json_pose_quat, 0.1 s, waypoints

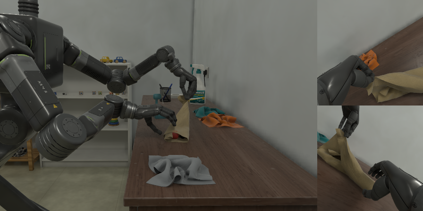R 504 -4 844, 61 11 -78, 79 0 62, 50, tips 15 15 124, 21 79 126, 4 80 125, -13 80 122, -27 82 109. L 615 177 934, -1 -14 -99, -100 1 1, 0, tips 14 -40 124, 20 -47 125, 4 -50 125, -12 -47 122, -28 -49 109. Base. Camera 429 -964 1108, 5 98 -18, 100 -4 1
{"right": {"position": [0.504, -0.004, 0.844], "rotation": [0.195, 0.656, 0.679, 0.267], "gripper": 0.050, "thumb": [0.015, 0.015, 0.124], "index": [0.021, 0.079, 0.126], "middle": [0.004, 0.080, 0.125], "ring": [-0.013, 0.080, 0.122], "little": [-0.027, 0.082, 0.109]}, "left": {"position": [0.615, 0.177, 0.934], "rotation": [0.053, 0.702, -0.708, 0.048], "gripper": 0.000, "thumb": [0.014, -0.040, 0.124], "index": [0.020, -0.047, 0.125], "middle": [0.004, -0.050, 0.125], "ring": [-0.012, -0.047, 0.122], "little": [-0.028, -0.049, 0.109]}, "base": [0.000, 0.000, 0.000]}

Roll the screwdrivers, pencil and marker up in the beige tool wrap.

{"right": {"position": [0.507, 0.004, 0.836], "rotation": [0.202, 0.656, 0.675, 0.270], "middle": [0.004, 0.079, 0.125], "ring": [-0.013, 0.079, 0.122]}, "left": {"position": [0.615, 0.177, 0.935], "rotation": [0.051, 0.702, -0.709, 0.042], "thumb": [0.017, -0.060, 0.116], "index": [0.019, -0.037, 0.121], "middle": [0.005, -0.044, 0.122], "ring": [-0.012, -0.048, 0.122], "little": [-0.027, -0.049, 0.109]}}
